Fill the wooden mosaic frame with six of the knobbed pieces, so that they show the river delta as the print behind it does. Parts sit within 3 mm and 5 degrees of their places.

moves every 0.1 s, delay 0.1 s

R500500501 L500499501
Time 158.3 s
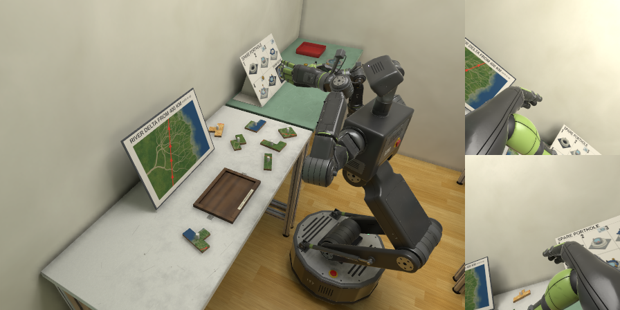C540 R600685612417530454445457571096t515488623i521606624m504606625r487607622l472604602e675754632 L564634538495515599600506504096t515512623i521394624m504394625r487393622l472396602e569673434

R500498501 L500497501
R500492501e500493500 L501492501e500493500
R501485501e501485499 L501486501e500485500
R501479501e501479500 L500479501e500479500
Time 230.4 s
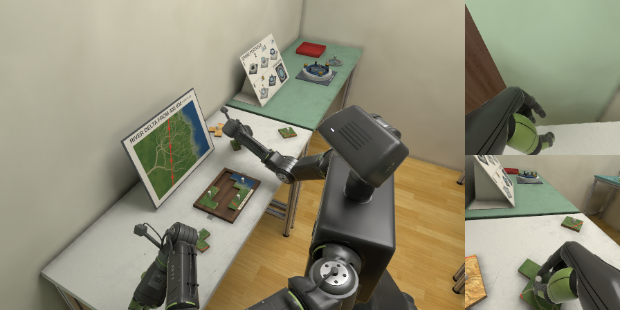C540 R512742564476587543587500549002t515534625i516558627m507544574r490540566l479539560e560722488 L439719355451587511521500598015t515475625i516432626m506457575r490460566l479461559e486675302

Rt501510497i502491497m500500497l501500497
Rt501509498m500500497r500500497l501501497
R501497499i501491498m500500497
R501488499
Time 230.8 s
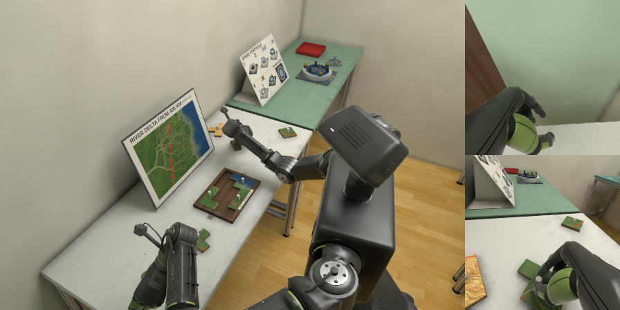C540 R512742564476587543587500549001t515534624i516558626m507544571r490540563l479539557e560722488 L439719355451587511521500598015t515475625i516432626m506457575r490460566l479461559e486675302

R502478499500499500500m500500497r500500497l500500498
R502468496500496499500e502494508
R501464492501491500500m500500497l500500498
R500470487501486500500m500500497r500501498l500501498
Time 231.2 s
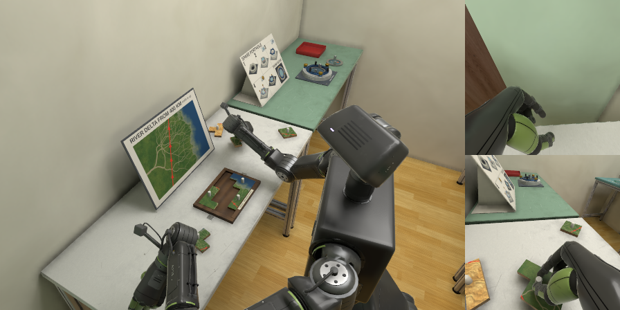C540 R513735564476587542586500551002t515534625i516557626m507544567r490540560l479540554e560721489 L439719355451587511521500598015t515475625i516432626m506457575r490460566l479461559e486675302

R500482484500483500500
R499491483500481500500
R499495483501480500500
R499497483501480500500
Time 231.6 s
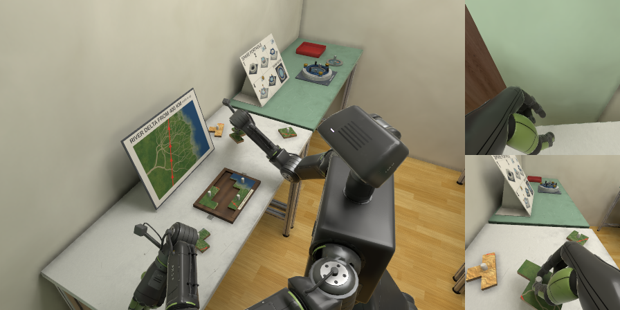C540 R511726557466587535571500570002t515534625i516557626m507544565r490541558l478541552e566724490 L439719355451587511521500598015t515475625i515432626m506457575r490460566l479461559e486675302

R500497483500481500500
R499497482500481500500
R499497483500481500500e520505501
R499497483500480500500
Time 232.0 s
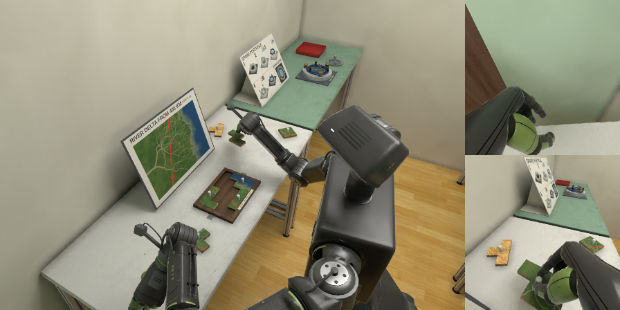C540 R510725550457587524548500588002t515534625i516557626m507544564r490541558l478541552e574728489 L439719355451587511521500598015t515475625i515432626m506457575r490460566l479461559e486675302

R499497484500481501500
R499498483500481501500
R499497483501481500500
R498497483501481500500
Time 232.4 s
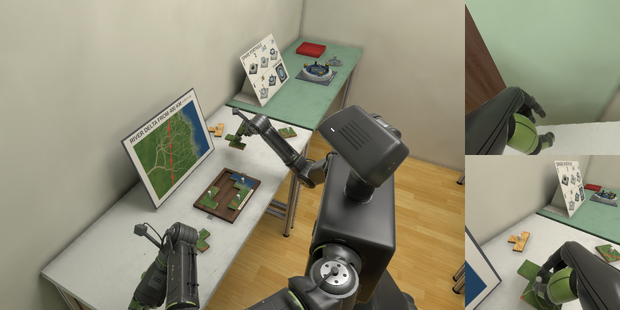C540 R509725542451587510521500598002t515534625i516557626m507544564r490541558l478541552e582730489 L439719355451587511521500598015t515475625i515432626m506457575r490460566l479461559e486675302

R498497484500480500500
R498497483500480500500
R498497484500481501500
R498498484500481501500
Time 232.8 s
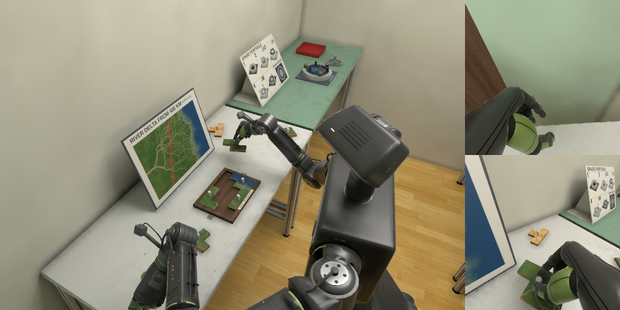C540 R508724535451587496492500600002t515534625i516557626m507544564r490541558l478541552e588731490 L439719355451587511521500598015t515475625i515432626m506457575r490460566l479461559e486675302

R498498484500481500500
R498498483500480500500
R498498483500480500500
R498498483500481500500
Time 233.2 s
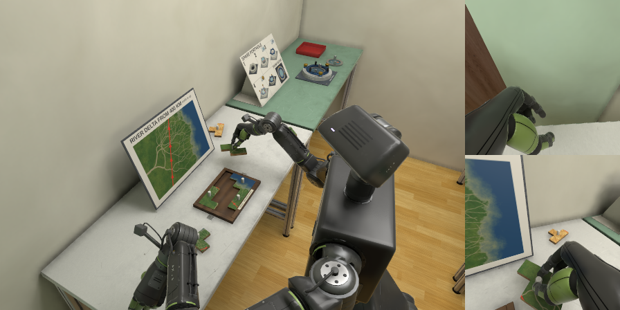C540 R506723527453587482463500593002t515534625i516557626m507544564r490541558l478541552e593730491 L439719355451587511521500598015t515475625i515432626m506457575r490460566l479461559e486675302

R498498483500481500500
R497498484500481500500
R497498484500481501500
R497498483500481501500
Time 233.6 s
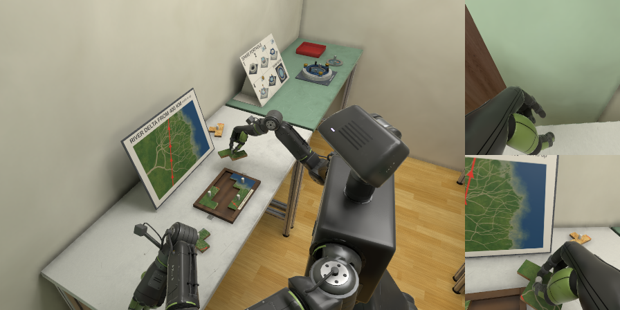C540 R505723520461587469438500579002t515534625i516557626m507544564r490541558l478541552e595728493 L439719355451587511521500598015t515475625i516432626m506457575r490460566l479461559e486675302

R497499483500480500500
R497499483500480500500
R497499483500481500500
R497499482500481500500
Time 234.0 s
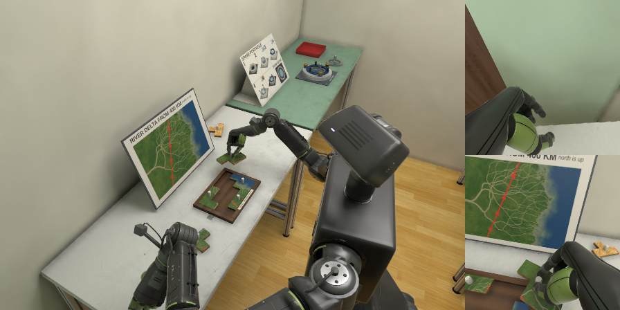C540 R504723512471586458418500557002t515534625i516557626m507544564r490541558l478541552e594726495 L439719355451587511521500598015t515475625i515432626m506457575r490460566l479461559e486675302

R496499482500481500500
R496499482500481500500
R497499482500481500500
R497499483500481500500
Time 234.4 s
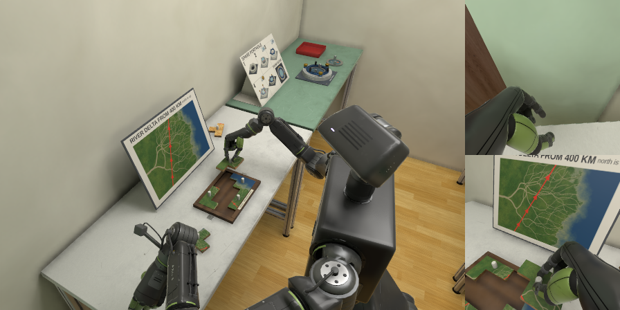C540 R503723505484586451405501532002t515534625i516557626m507544564r490541558l478541552e591724497 L439719355451587511521500598015t515475625i516432626m506457575r490460566l479461559e486675302

R496500482500480500500
R496500482500481500500
R496500481500481500500
R497500481500481500500
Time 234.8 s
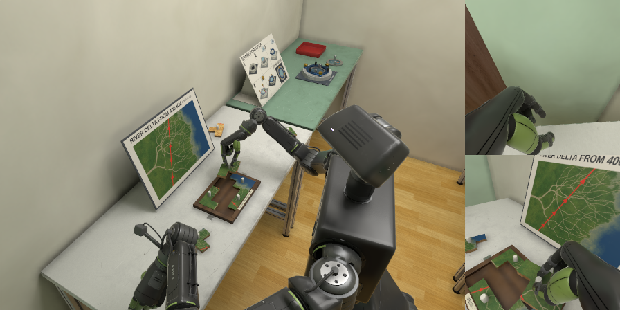C540 R501724497499586448400501503002t515534625i516557626m507544564r490541558l478541552e585721499 L439719355451587511521500598015t515475625i516432626m506457575r490460566l479461559e486675302

R496500482500481500500
R496500481501480500500
R496500481501480500500t502509498m500501500r500501499
R497500481500481500500e481491502
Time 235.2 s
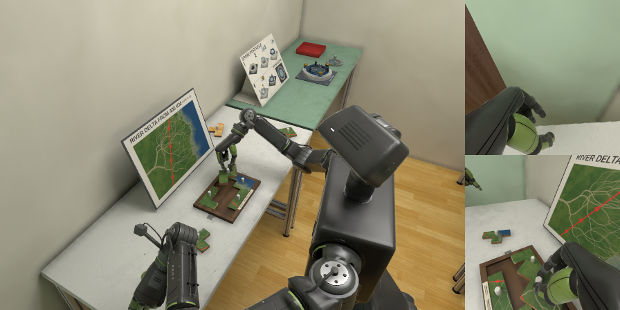C540 R500724490514586450403501474002t515534625i516557626m507544564r490541558l478541552e577719499 L439719355451587511521500598015t515475625i516432626m506457575r490460566l479461559e486675302

R497500481500481500500e483489503
R497500481500481500500e484486505
R497500480500481500500e484483505
R497501481500481500500e483482505
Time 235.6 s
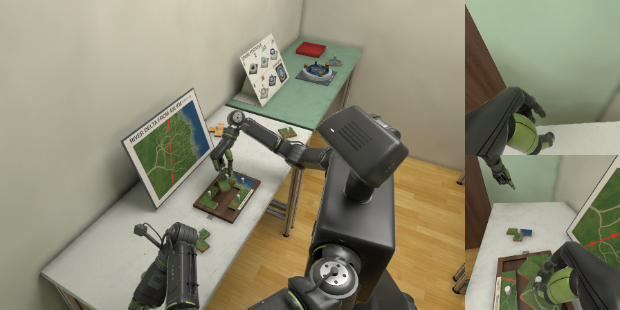C540 R499725482528585456415501447002t515534625i516557626m507545564r490542557l478541552e569714500 L439719355451587511521500598015t515475625i515432626m506457575r490460566l479461559e486675302

R497501481500481500500e481484502
R497501481501481500500e479486499
R497500480501481500500e478485497
R497501480500481500500e478485496
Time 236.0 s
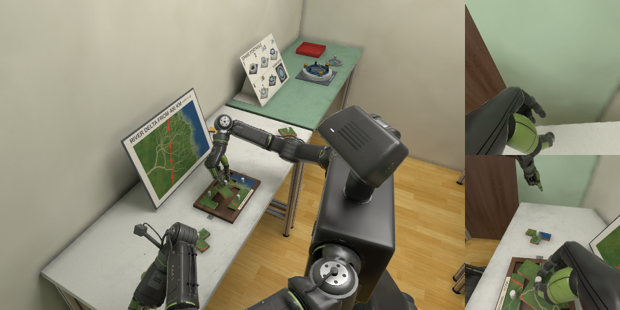C540 R497725474540585466434501425002t515534625i516557626m507545564r490542557l478541552e562708501 L439719355451587511521500598015t515475625i515432626m506457575r490460566l479461559e486675302

R498502480500481500500e476483496
R498503482500482499500e478485494
R498505483500483500500e479489491
R498511485501487500500e483493491
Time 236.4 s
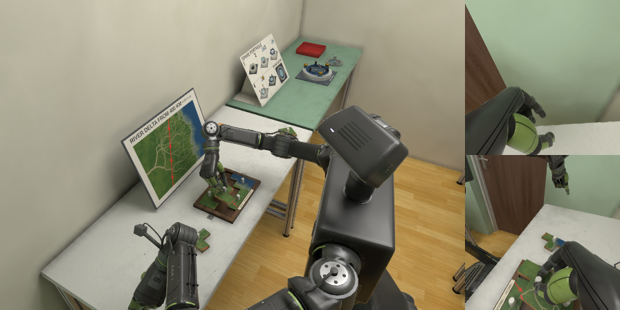C540 R496727467548585478457501410002t515534625i516557626m507545564r490542557l478541552e553701499 L439719355451587511521500598015t515475625i515432626m506457575r490460566l479461559e486675302

R499515488501491500500e489498492
R500515494
R501513498
R501508499
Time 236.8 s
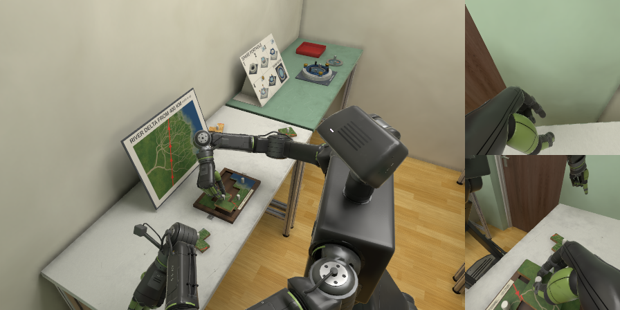C540 R495732462551585486471501404002t515534625i516557626m507545564r490542557l478541552e548700496 L439719355451587511521500598015t515475625i516432626m506457575r490460566l479461559e486675302

hold
R501499500
hold
hold
R500501501499499500500
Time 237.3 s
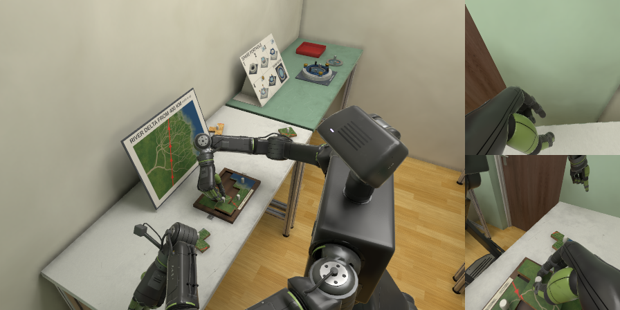C540 R495735462551585485470501404002t515534625i516557626m507545564r490542557l478541552e548701496 L439719355451587511521500598015t515475625i516432626m506457575r490460566l479461559e486675302

R500503502498499499500
R500502501
hold
hold
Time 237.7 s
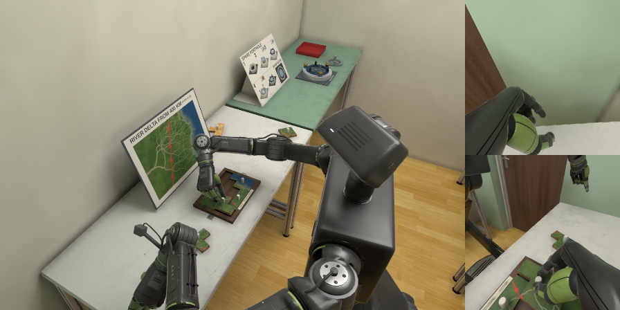C540 R495736462552584484471500404002t515534625i516557626m507545564r490542557l478541552e547701495 L439719355451587511521500598015t515475625i516432626m506457575r490460566l479461559e486675302

hold
R501500501
R501501501
R502505500500499500500
R502509499
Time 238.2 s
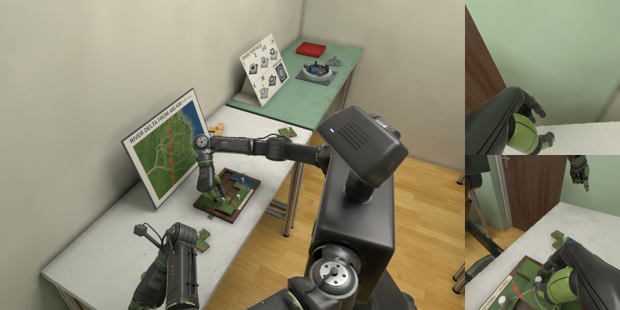C540 R495737463552584484471500404002t515534625i516557626m507545564r490542557l478541552e547701495 L439719355451587511521500598015t515475625i516432626m506457575r490460566l479461559e486675302

R501507498
R500503498
R501502499
hold
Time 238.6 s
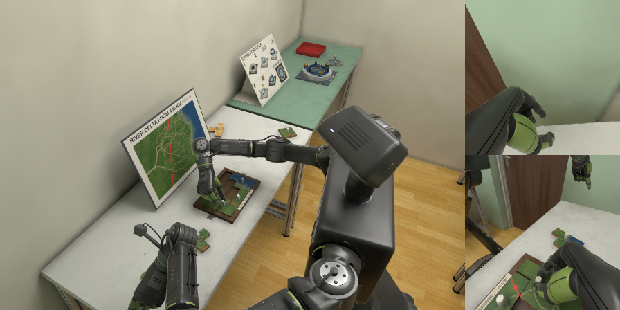C540 R495739462552584485472500404002t515534625i516557626m507545564r490542557l478541552e547702494 L439719355451587511521500598015t515475625i515432626m506457575r490460566l479461559e486675302

R501501500
hold
R501499500
hold
Rt500507498i501493498
R501500500t500502499i500498499
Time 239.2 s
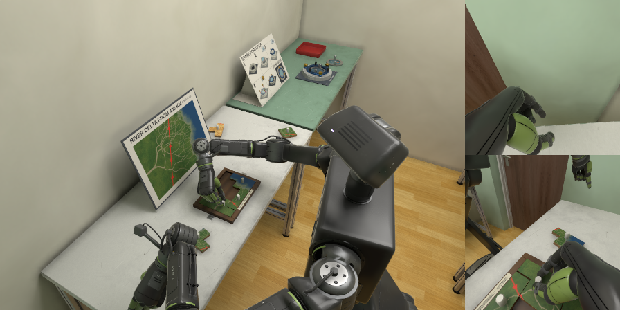C540 R495740462552584485472500404003t515534625i516558626m507545564r490542557l478541552e547703494 L439719355451587511521500598015t515475625i515432626m506457575r490460566l479461559e486675302

Rt500499500i500501500
Rt500497500i499503500
R501500500t500495500i499505500
Rt500485499i499515499m500500502r500498503l500499503
Rt500490499i500512499m500499506r500498506
Rm499500505r500499506
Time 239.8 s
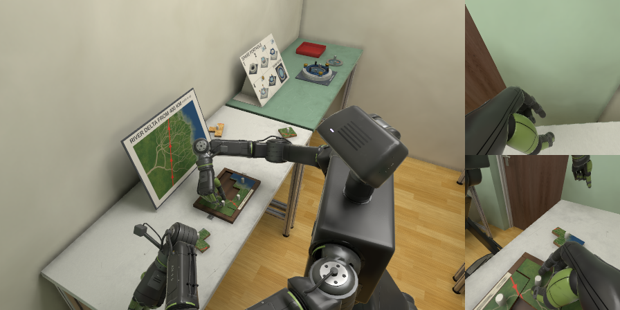C540 R495740462552584485472500404017t515525625i515567626m507545566r490541559l478540553e547703494 L439719355451587511521500598015t515475625i516432626m506457575r490460566l479461559e486675302

R502492500i500502500m499500506r500499503l500500502
R501482499500501500500t500501500m500499505r500500502
R498475495500505500500i500499500m500500502r500500502l500500502
R496473489500509500500m500500502r500500502
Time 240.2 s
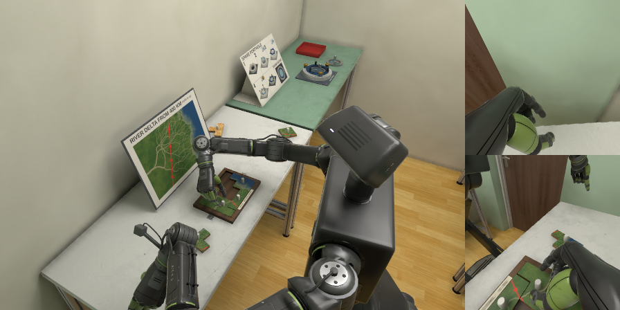C540 R495736462552584484471500404022t515522624i515572626m506544573r490540563l478540556e547702495 L439719355451587511521500598015t515475625i515432626m506457575r490460566l479461559e486675302

R494477484500513501500m500500501r500500502l500500502
R492484482500516501500
R491490480499518500500l501499502
R490493480499518500500e507503504
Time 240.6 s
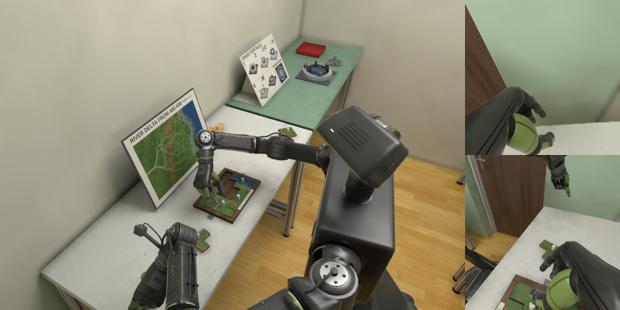C540 R491728455547585475452501412020t516522624i515572625m506544574r490540566l478540558e549701497 L439719355451587511521500598015t515475625i515432626m506457575r490460566l479461559e486675302

R490495479500518501500
R490496479501518501500
R491498479500519500500
R491499479500519500500
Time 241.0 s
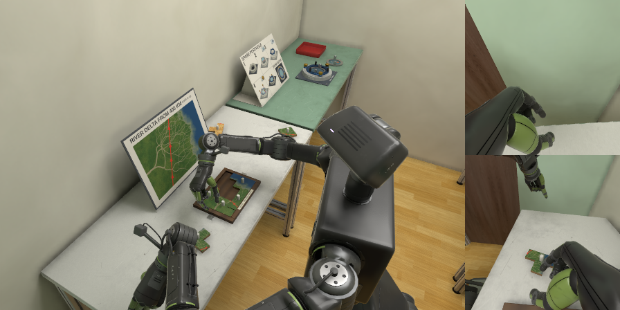C540 R485726445538585464430501428020t515522624i515572625m506543574r490540566l479539559e552703498 L439719355451587511521500598015t515475625i515432626m506457575r490460566l479461559e486675302

R491500480500518501500
R491501479500518501500
R491503479500518500500
R491504478500518500500
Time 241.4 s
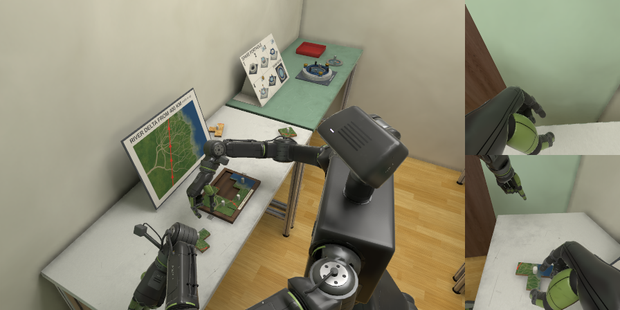C540 R480727436527586456413502450020t515522624i515572625m506543574r490540566l479539559e554706498 L439719355451587511521500598015t515475625i516432626m506457575r490460566l479461559e486675302

R491509479500517500500
R492514481500515500500
R494519486500510500500
R496523490500505501500
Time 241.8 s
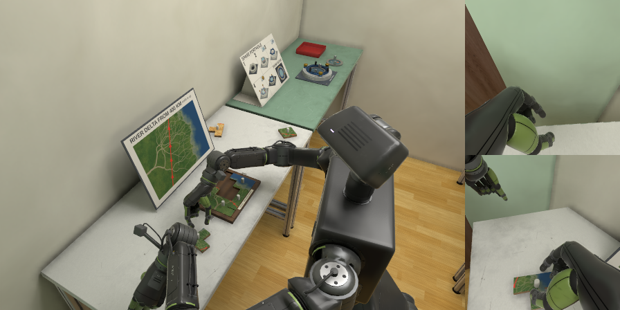C540 R476732428517586452404503472020t515522624i515572625m506543574r490540566l479539559e554709496 L439719355451587511521500598015t515475625i516432626m506457575r490460566l479461559e486675302

R498522495
R500517499
R501509500
hold
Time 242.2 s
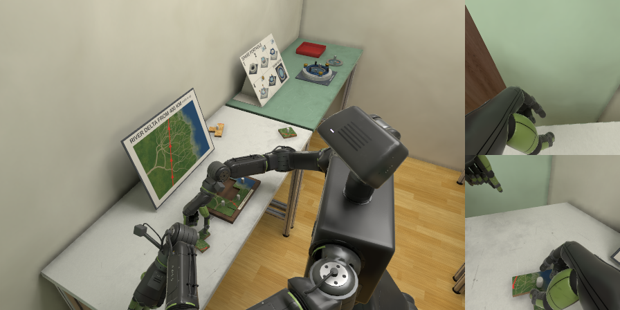C540 R475741426515586451403502474020t515522624i515572625m506543574r490540566l479539559e555713493 L439719355451587511521500598015t515475625i515432626m506457575r490460566l479461559e486675302

hold
hold
R500501501t500504500i500495500
R499503502
hold
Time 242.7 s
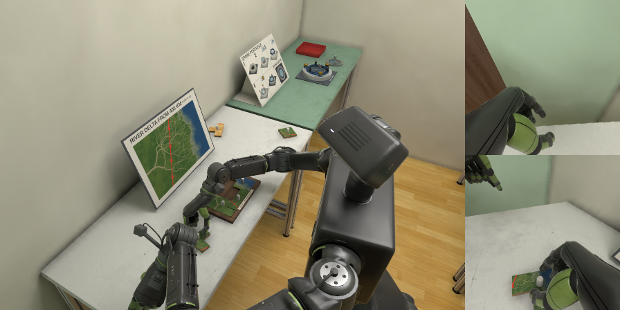C540 R474742426515586451403502474018t516524624i515569625m506543574r490540566l479539559e555714493 L439719355451587511521500598015t515475625i515432626m506457575r490460566l479461559e486675302

R501500501t500503500i500495500
Rt500503500i500495500
Rt499503500i500495500
R501499500t499504500i500495500
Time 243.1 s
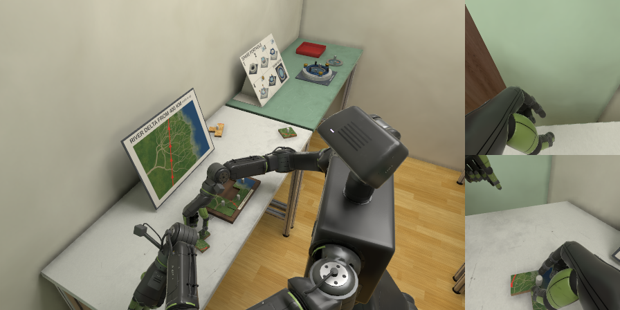C540 R474743426515586451403502474011t516528624i516564626m506543574r490540566l479539559e555714493 L439719355451587511521500598015t515475625i516432626m506457575r490460566l479461559e486675302

Ri500495500
Rt500504500i500495500
Rt500504500i501494500
Rt500504500i501494500
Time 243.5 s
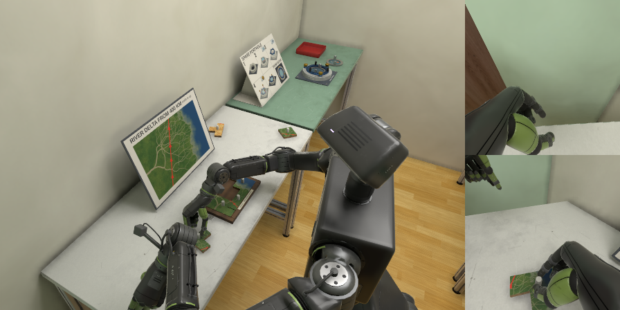C540 R474743426515586451403502474004t515532624i516558626m506544574r490540566l479539559e555714493 L439719355451587511521500598015t515475625i515432626m506457575r490460566l479461559e486675302

Rt500501500i500497499
Rt501505498i501494497m500500499r500501499l500500499
Rt501507498i501493497m500500497r500500497l500500497
Rt501509498i501492498l501500497
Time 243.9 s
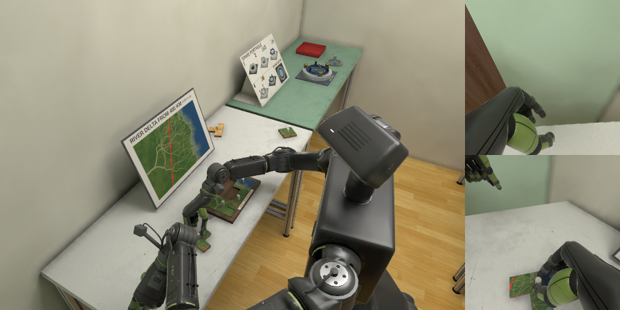C540 R474743426515586451403502474003t515532624i516556625m506544574r490540565l479539559e555714493 L439719355451587511521500598015t515475625i516432626m506457575r490460566l479461559e486675302

Rm500500497r500500497
R501494500m500500497r500500497l501501498
R501485500m500500497l500500498
R502475503500502500500m500500497r500500497l500500498
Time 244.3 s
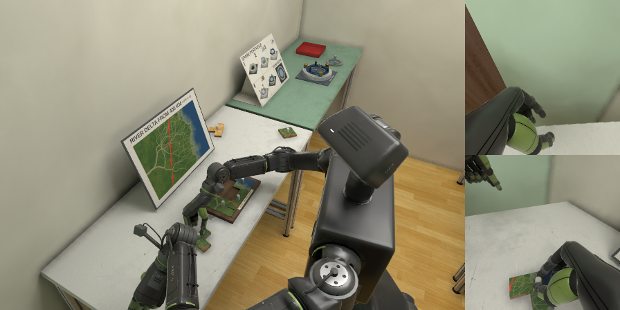C540 R474741426515586451403502474002t515533624i516556626m507544570r490540562l479540555e555714493 L439719355451587511521500598015t515475625i515432626m506457575r490460566l479461559e486675302

R505466509500505500500m500500497l500500498
R508465518500509500500e507484516
R512472527500514500500m500500497r500501498l500501499e516485520
R513480533500517500500
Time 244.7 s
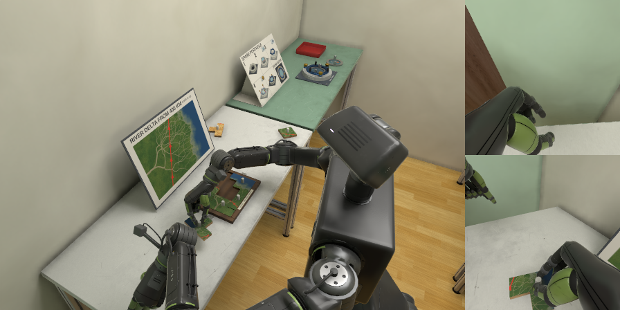C540 R476728431510586451401502484002t515533625i516556626m507544566r491540559l479540553e556709497 L439719355451587511521500598015t515475625i515432626m506457575r490460566l479461559e486675302

R514488535499518500500
R514493534499518500500m500501499r499501499l500501499
R513496534500518499500
R513496533500518499500
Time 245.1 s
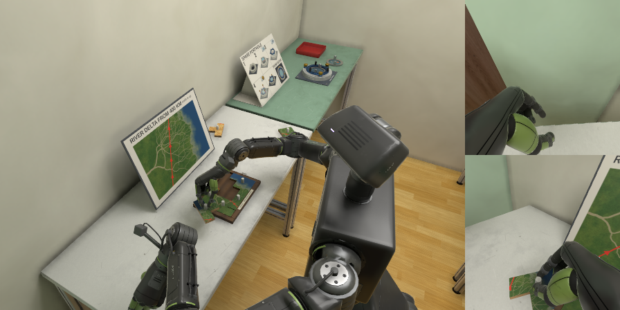C540 R481724446496586450401502512003t515533625i516556626m507544564r490541558l478541552e568706505 L439719355451587511521500598015t515475625i516432626m506457575r490460566l479461559e486675302

R513497533500518500500
R513498533500518500500
R513498534500518500500
R513500533500518499500
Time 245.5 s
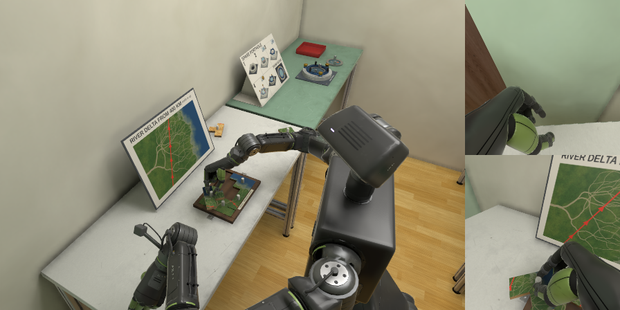C540 R486723461483587453408502538003t515533625i516556626m507545564r490541557l478541552e579703510 L439719355451587511521500598015t515475625i515432626m506457575r490460566l479461559e486675302

R513501533500518499500
R513501533500518500500
R513502533500518500500
R513503532500518499500e518489505
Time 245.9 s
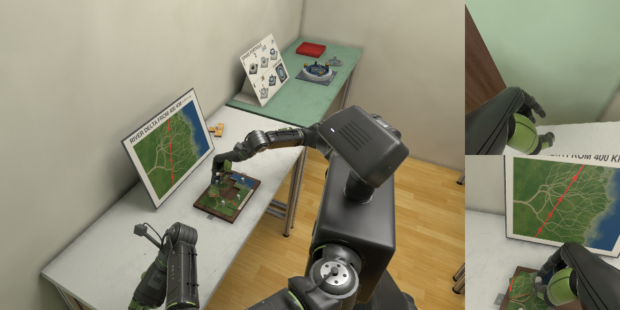C540 R491724476471587460421502562003t515533625i516556626m507545564r490541557l478541552e590700513 L439719355451587511521500598015t515475625i516432626m506457575r490460566l479461559e486675302

R512504532500519499500
R512506531500518500500
R511509530500516500500
R509513525501513499500
